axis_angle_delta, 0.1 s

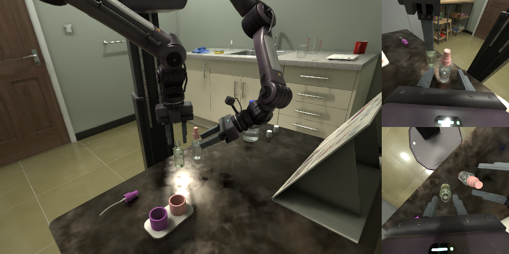R 299 -20 103, 0 0 -100, 30 95 0, 37. L 294 79 72, -41 -79 -47, -89 46 0, 58. Base. Camera 901 -215 436, -84 34 -42, 40 91 -6

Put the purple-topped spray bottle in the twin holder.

right position: 0.0 0.0 -1.0; rotation: -0.80 -0.05 0.60 0.1
left position: -1.1 -2.0 -1.2; rotation: 0.67 0.00 0.75 0.5
base: 0.0 0.0 0.0
